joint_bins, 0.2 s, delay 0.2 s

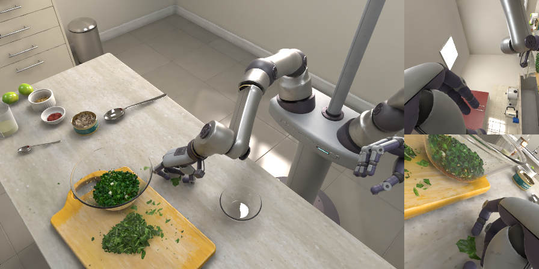R joints -24 68 50 -58 75 102, 703 -106 -7, 1 1 -100, 52 -86 0, 17, tips 17 24 115, 26 79 114, 6 36 99, -11 30 88. L joints 28 -2 130 -77 -62 -15, 499 328 263, 93 -7 -36, -15 82 -55, 32, tips 16 -27 137, 25 -76 138, 6 -75 138, -14 -77 133. Camera 1040 409 831, -45 -53 -72, -76 65 0

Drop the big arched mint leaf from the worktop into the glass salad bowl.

128 128 129 128 128 128 34 128 130 127 128 126 128 128 128 128 128 128 128 128 128 128 128 128 128 76 128 128 128 128 128 128 128 128 128 128 128 128
